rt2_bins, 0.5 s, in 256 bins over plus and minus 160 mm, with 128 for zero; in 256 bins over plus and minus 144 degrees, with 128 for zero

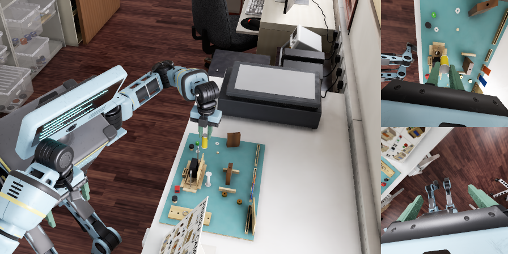R 339 -133 334, 0 0 -100, 0 -100 0, 110. L 354 494 185, 0 1 -100, 95 33 0, 23. Base. Camera 1047 -508 1257, -46 61 -65, 79 62 1

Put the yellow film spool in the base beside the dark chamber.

0 128 128 128 128 128 128 0 113 110 86 128 128 133 216 128 128 128
